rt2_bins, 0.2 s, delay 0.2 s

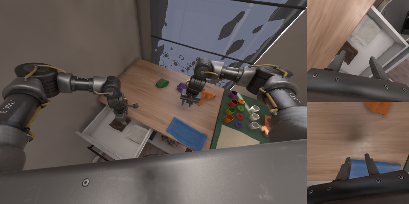R 478 -264 842, 0 0 -100, -37 -93 0, 37. L 433 142 810, 0 0 -100, -99 14 0, 66. Base. Head -6 57. Camera 120 -7 1467, 54 -5 -84, -10 -99 0

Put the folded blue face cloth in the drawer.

0 128 128 128 128 128 128 168 129 121 129 128 128 113 94 128 128 128 128 128
